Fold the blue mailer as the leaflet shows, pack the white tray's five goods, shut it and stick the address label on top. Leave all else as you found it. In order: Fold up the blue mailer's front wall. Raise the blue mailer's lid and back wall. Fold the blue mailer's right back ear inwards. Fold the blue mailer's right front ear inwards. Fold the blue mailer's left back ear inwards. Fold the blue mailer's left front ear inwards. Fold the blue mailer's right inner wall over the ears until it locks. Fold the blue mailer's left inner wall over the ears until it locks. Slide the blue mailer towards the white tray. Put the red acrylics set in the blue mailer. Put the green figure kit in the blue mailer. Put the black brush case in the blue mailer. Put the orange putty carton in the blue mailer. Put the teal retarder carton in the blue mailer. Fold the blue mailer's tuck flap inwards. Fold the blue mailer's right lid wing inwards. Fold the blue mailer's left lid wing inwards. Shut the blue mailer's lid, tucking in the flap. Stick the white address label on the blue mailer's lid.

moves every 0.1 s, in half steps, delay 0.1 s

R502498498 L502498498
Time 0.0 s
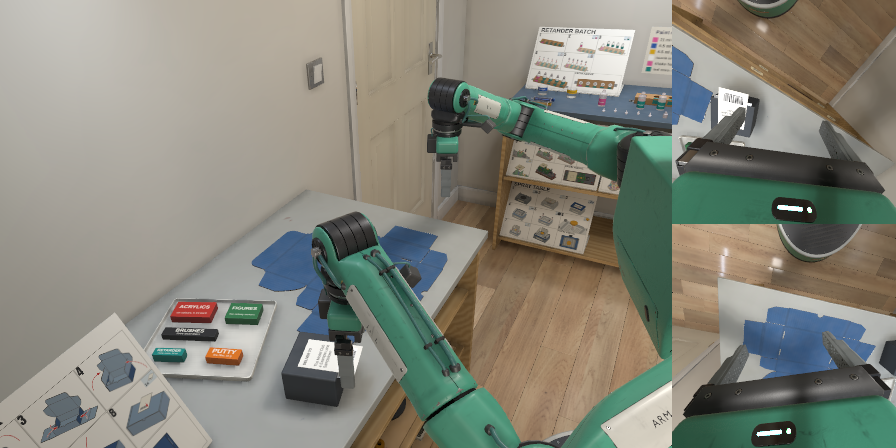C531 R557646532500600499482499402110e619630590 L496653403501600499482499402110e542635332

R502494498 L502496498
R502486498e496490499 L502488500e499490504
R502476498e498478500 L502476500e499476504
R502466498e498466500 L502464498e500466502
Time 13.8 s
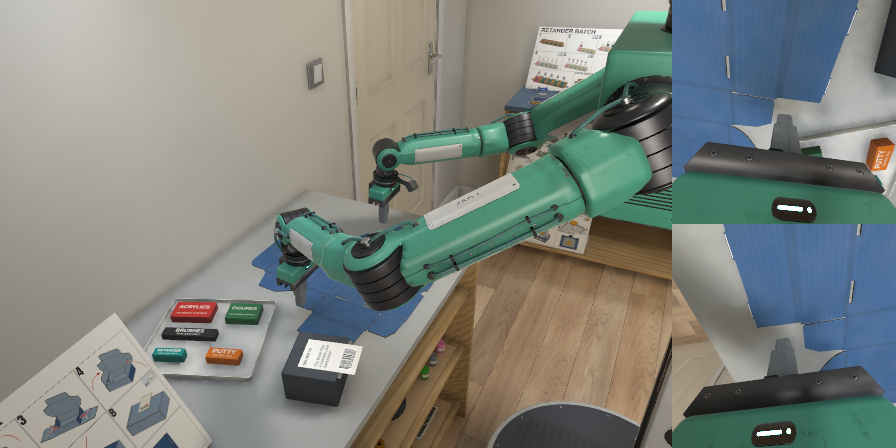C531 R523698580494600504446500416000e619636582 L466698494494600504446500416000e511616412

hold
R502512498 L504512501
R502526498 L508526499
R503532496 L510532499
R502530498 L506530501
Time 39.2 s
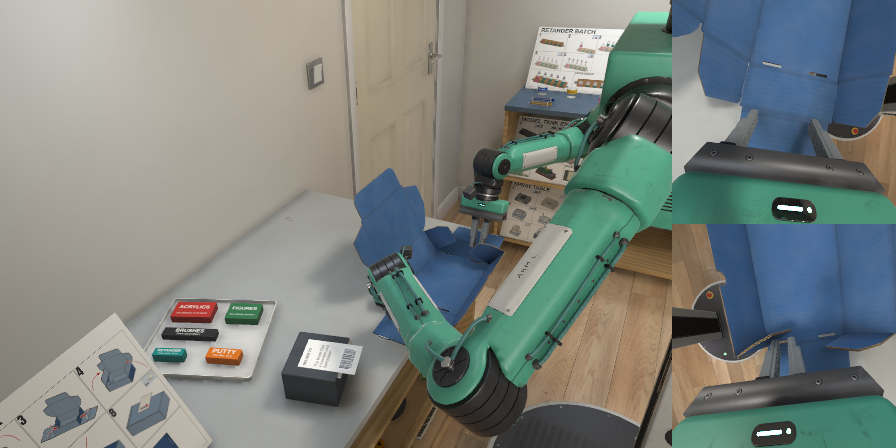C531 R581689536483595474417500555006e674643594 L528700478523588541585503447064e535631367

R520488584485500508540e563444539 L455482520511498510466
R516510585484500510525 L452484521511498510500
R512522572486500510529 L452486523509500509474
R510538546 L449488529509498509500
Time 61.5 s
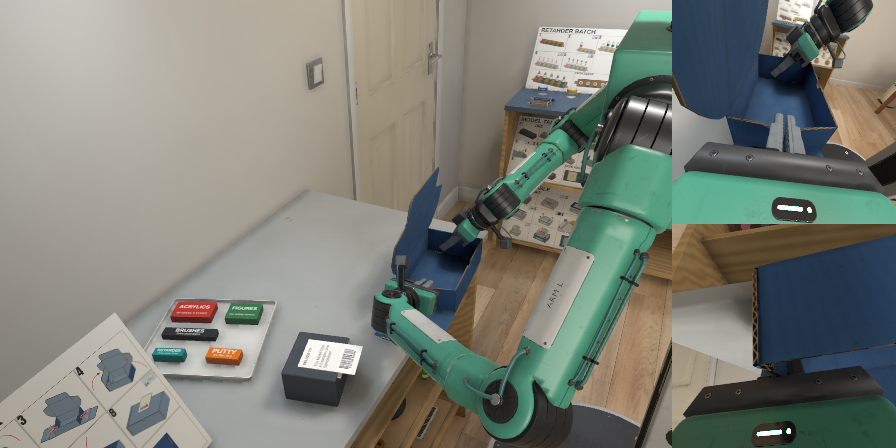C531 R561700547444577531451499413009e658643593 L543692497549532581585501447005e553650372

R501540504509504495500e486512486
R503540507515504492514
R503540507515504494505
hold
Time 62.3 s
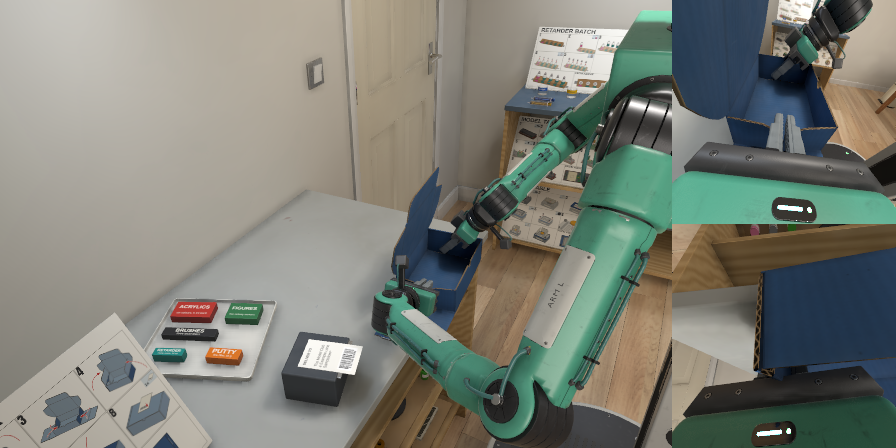C531 R561702547448579533452505412015e655643593 L543692497549532581585501448005e553650372

R495516503503506510500
R494502501498506514500
R494494501500506512500
R496490501
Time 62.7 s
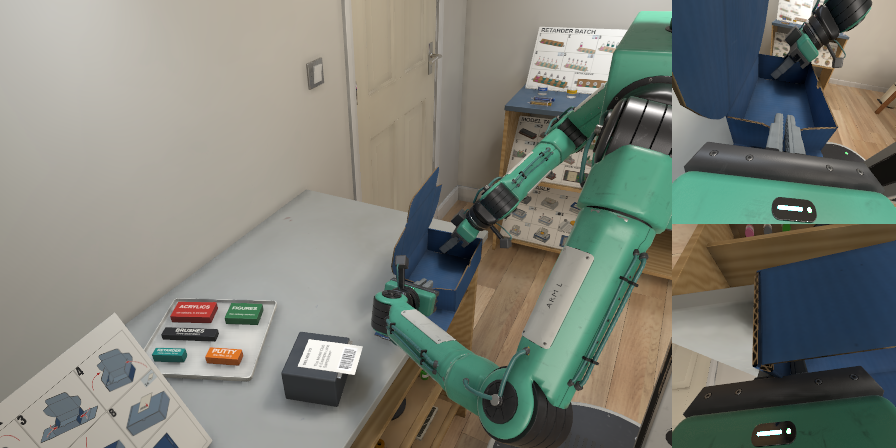C531 R561701547446578530450500413015e657643593 L543692497549532581585501447005e553650372

R498492502
hold
R500498500
hold
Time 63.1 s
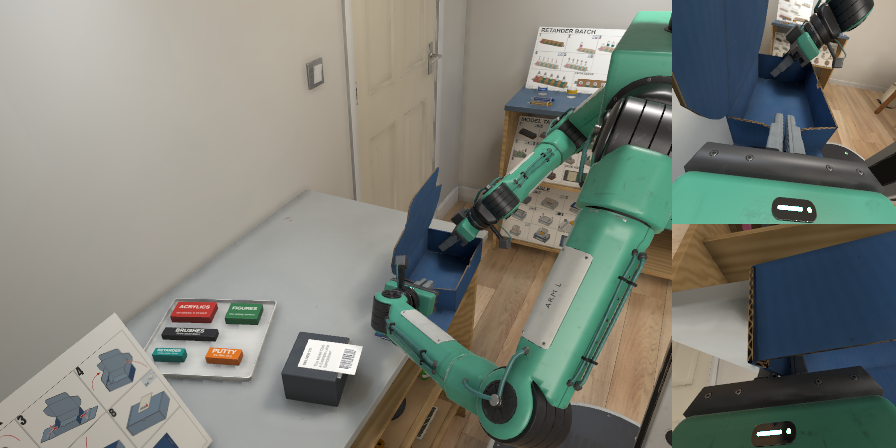C531 R560700547445577532449500414015e657643593 L543692497550532581585501447005e553650372

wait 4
R502502502
hold
hold
R502500502
R503498505500500500485
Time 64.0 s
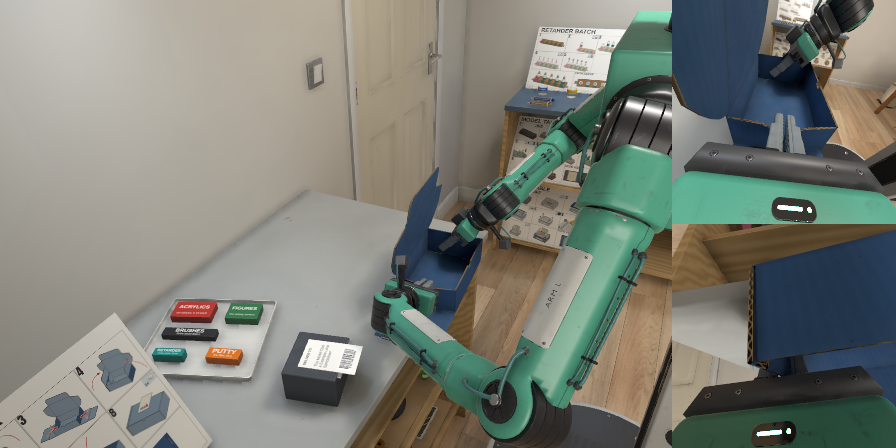C531 R561700547445577533449500414015e657643593 L543692497550532581585501447005e553650372

hold
hold
hold
R501500504502502500497
R501506504
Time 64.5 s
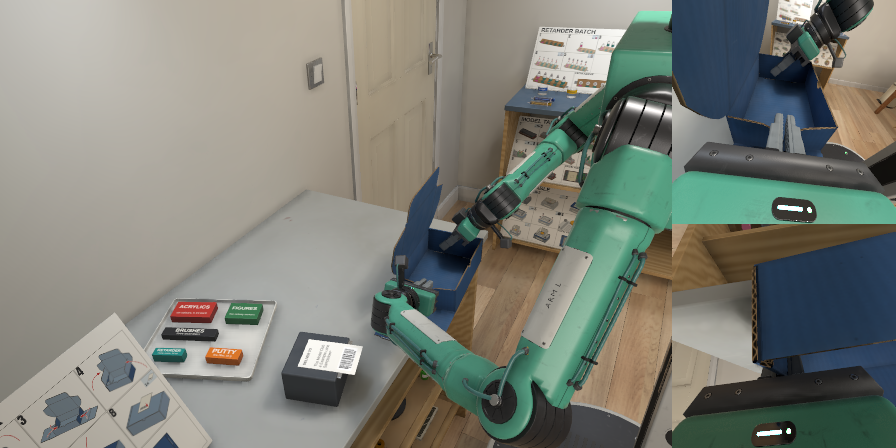C531 R561699547444577532450499413009e658643593 L543692497550532581585501447005e553650372

R501512504
R501520504502504498505
R501526504e495506495
R501528504
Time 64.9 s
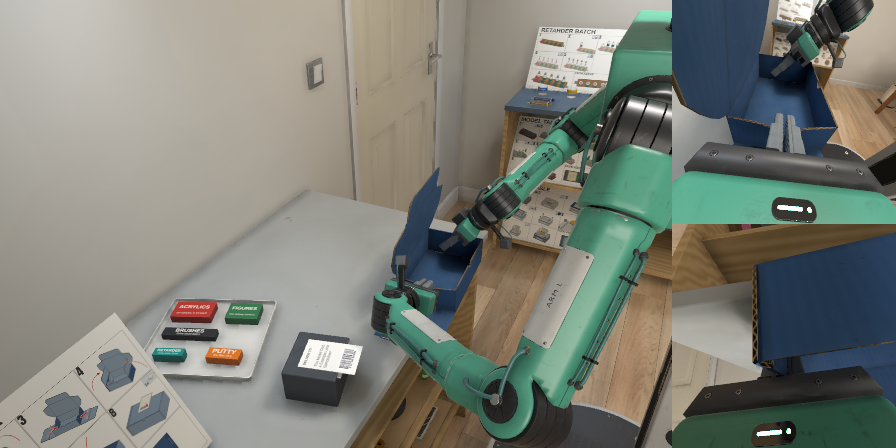C531 R561700547444576532450499413009e657643593 L543692497549532581585501447005e553650372

hold
hold
R501532504
R499538504
R501542506509504495500
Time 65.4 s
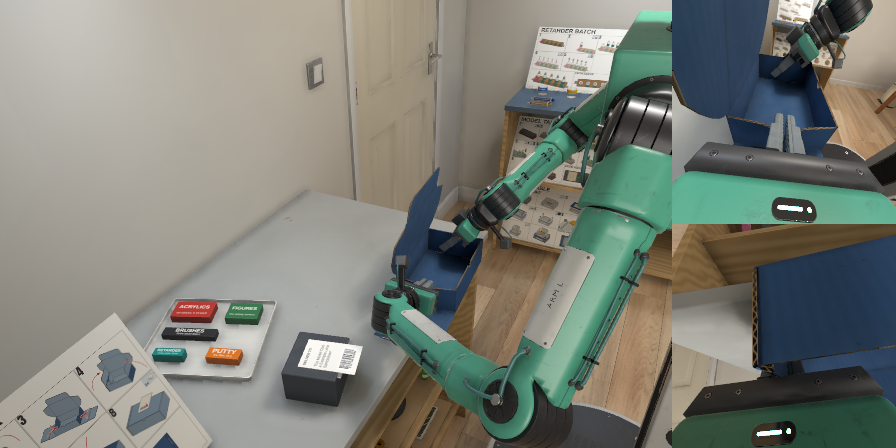C531 R561701547445577531451499413009e657643593 L543692497549532581585501447005e553650372

R503544508515504494514
R503542508515504496505
R501542508
hold
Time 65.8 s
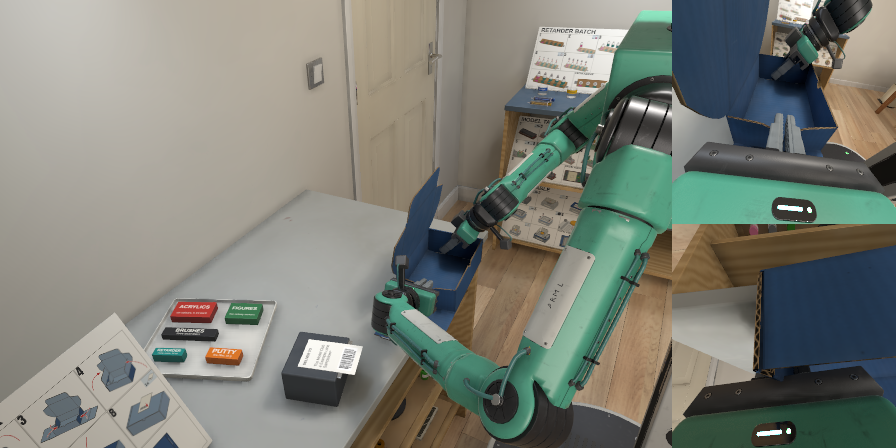C531 R561702547448579532452504413015e656643593 L543692497549532581585501447005e553650372

R499536508
R499536508511506506500
R497532508
R495520505505506511500
R493504503500506514500
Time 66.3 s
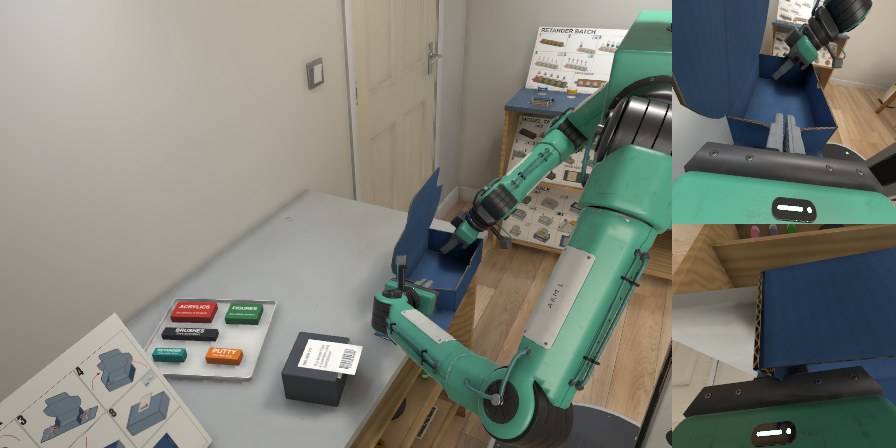C531 R562702547449580532452504412015e656643593 L543692497549532581585501448005e553650372

R495494503502506512500
R495490503505504511500
R495492503
Re496498499
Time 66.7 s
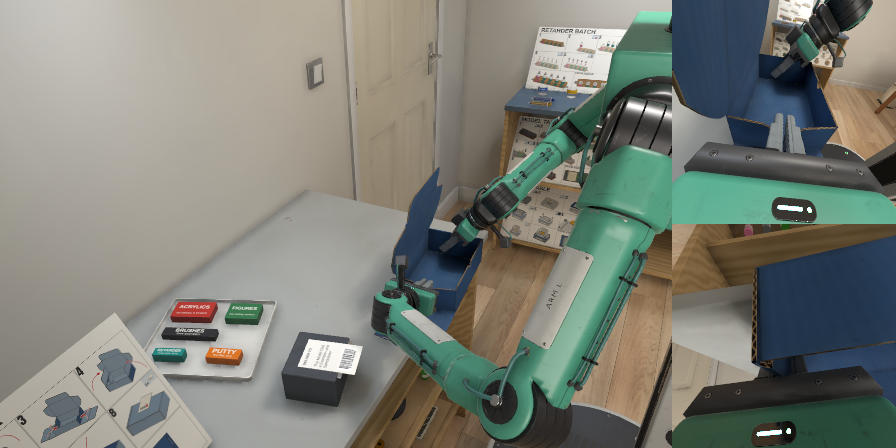C531 R561700547446578531450500413015e657643593 L543692497550532581585501447005e553650372

hold
hold
R502498502
hold
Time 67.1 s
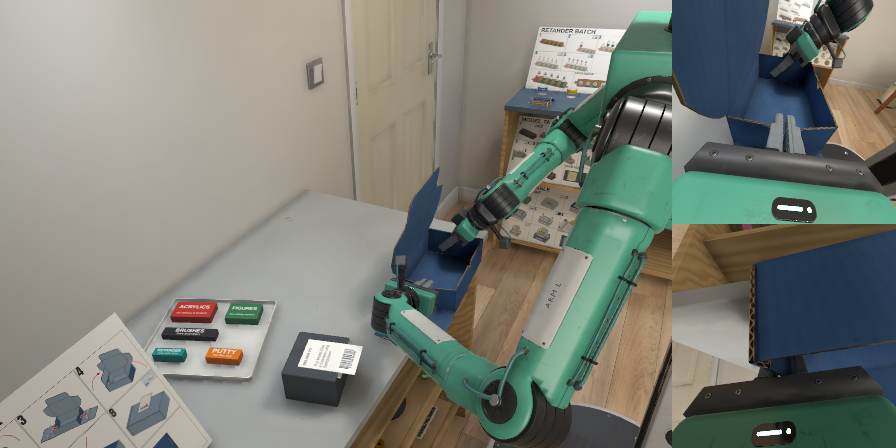C531 R561700547445577532449500414015e657643593 L543692497550532581585501447005e553650372

R502498502500500500485
hold
hold
hold
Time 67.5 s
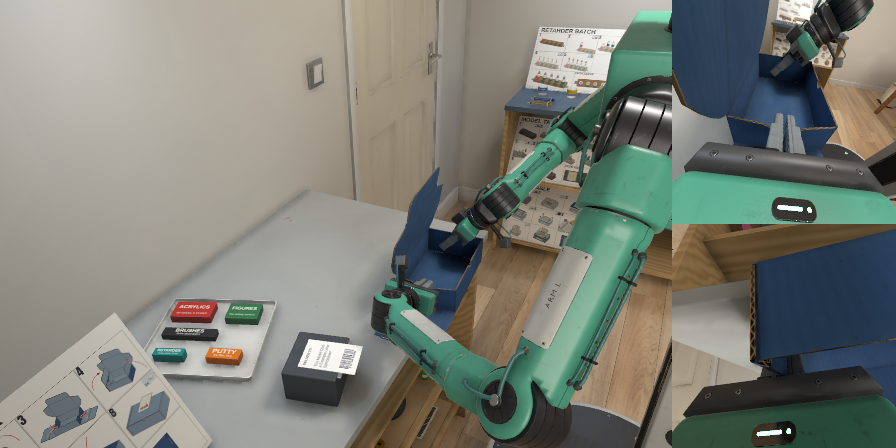C531 R561699547444577532450500413009e657643593 L543692497550532581585501447005e553650372

R502504502502502500497
R502510502
R501516504
R501524504
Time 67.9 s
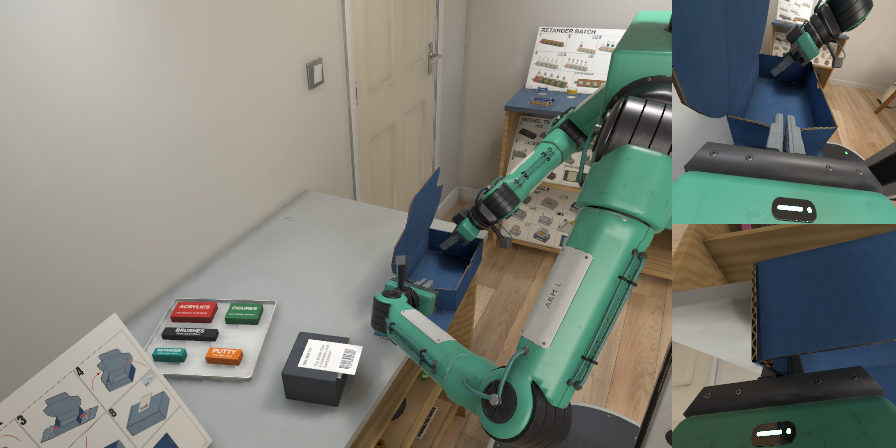C531 R561700547444577531450499413009e657643593 L543692497550532581585501447005e553650372

R501526504
R501528504502502498505
hold
hold
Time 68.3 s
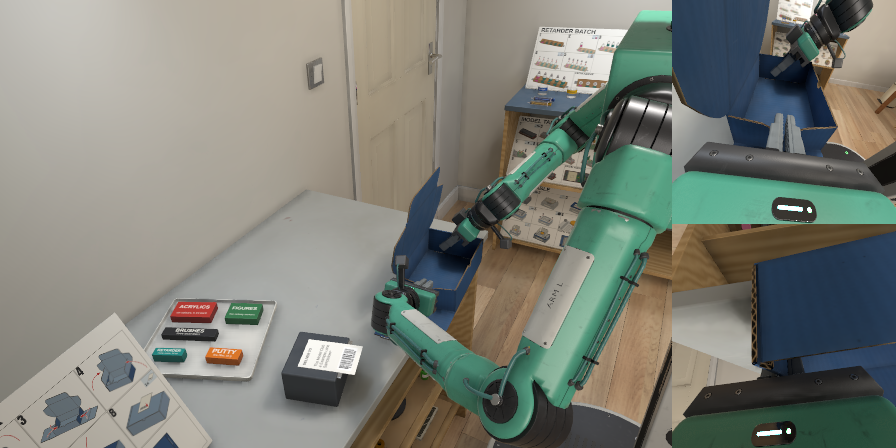C531 R561700547444577531451500413009e657643593 L543692497549532581585501447005e553650372

R500508502502502500514
R500494502502500500505
R498490502502498502500
hold
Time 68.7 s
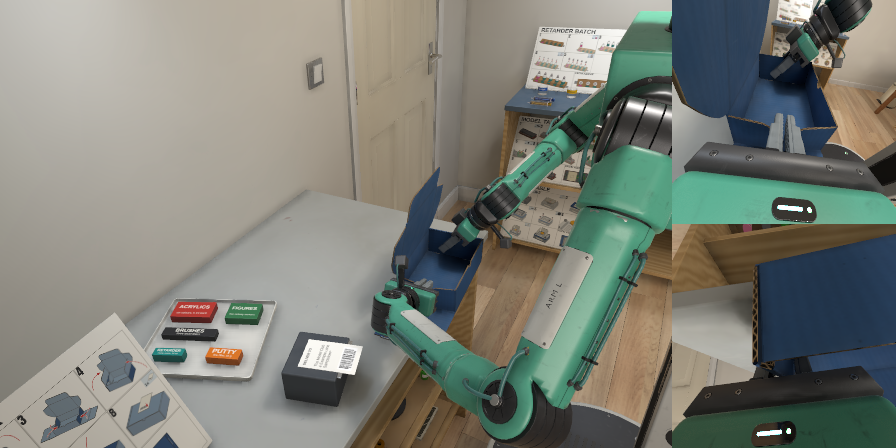C531 R561700547444577531451500413014e658643594 L543692497550532581585501447005e553650372

R500496500
hold
hold
R502500500500500500495
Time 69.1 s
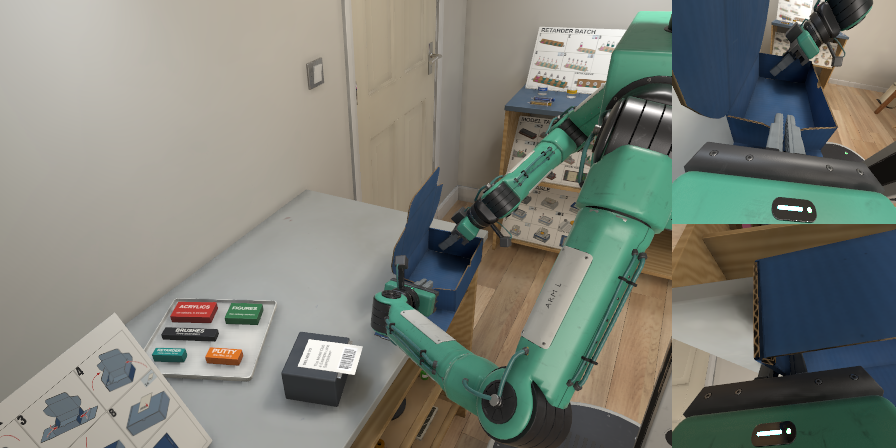C531 R560699547444577531451500413014e658643593 L543692497550532581585501447005e553650372

hold
hold
R502500500500500500497
hold
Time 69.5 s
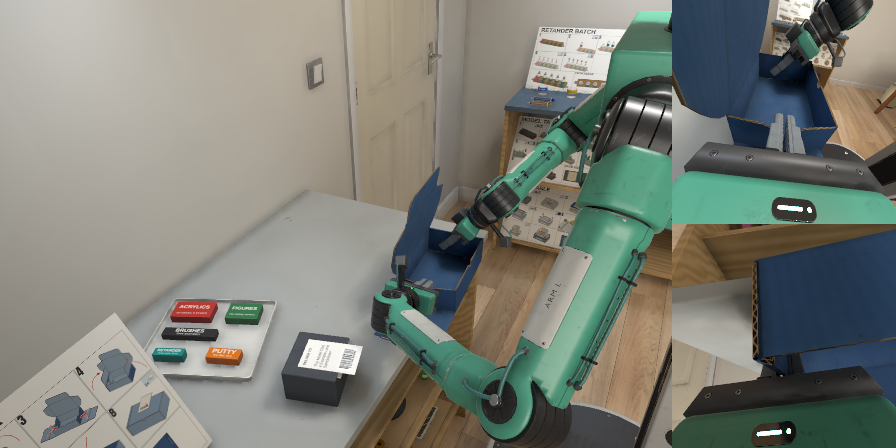C531 R560699547444577531451500413009e657643593 L543692497550532581585501447005e553650372

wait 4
R502504500
R502510500
R502514500
R502516500e496500499
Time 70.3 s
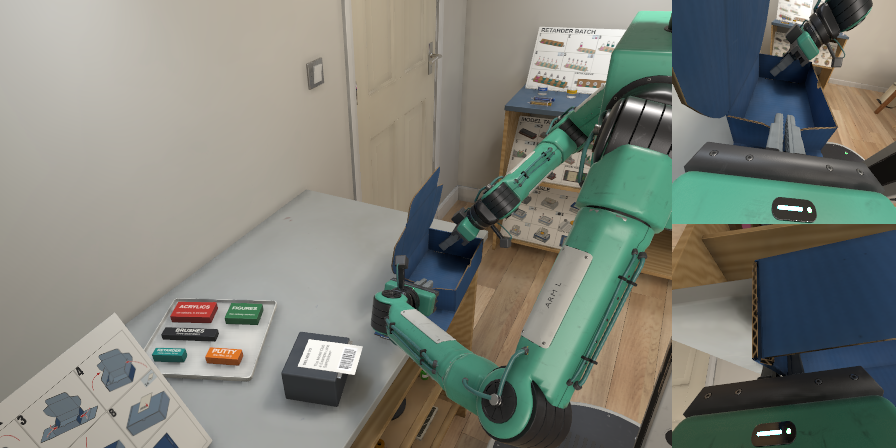C531 R561700547444577531451500413009e658643593 L543692497550532581585501447005e553650372

R502518500
hold
hold
R502530500
